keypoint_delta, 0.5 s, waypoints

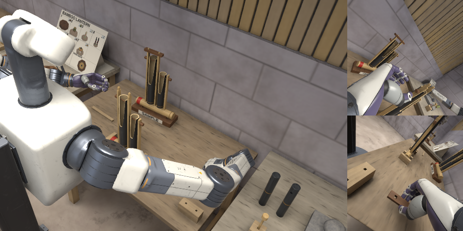R 268 1064 826, 0 100 -1, -84 1 55, 17, tips 16 30 125, 21 62 125, 3 62 125, -13 72 122, -28 74 109. L -236 798 1095, 78 4 -62, -62 -1 -78, 30, tips 15 -24 125, 21 -69 125, 3 -69 125, -12 -69 122, -28 -72 110. Base. Camera 1133, 7 65 76, 99 -10 0

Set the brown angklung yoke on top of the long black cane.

R384371555479501503519500501t500512497i500494498m500495498l500500500 L500500501497500496503500503t500499500i500500500m500500500r500500500l500500500 B500500500
